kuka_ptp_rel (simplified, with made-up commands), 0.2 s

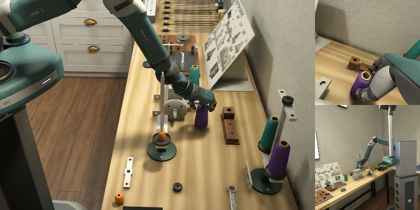R joints -48 61 93 -15 34, 471 503 92, -14 35 -93, 93 37 0, 27, tips 15 18 124, 15 77 126, 7 43 74. Torso joints 762. Base. Camera 914 -401 848, -46 65 -60, 81 58 0

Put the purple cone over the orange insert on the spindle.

GRIP(22.4)
SET_thumb({thumb_x 0.1, thumb_y 1.3, thumb_z 0.0})
SET_index({index_x 0.0, index_y -4.6, index_z 0.0})
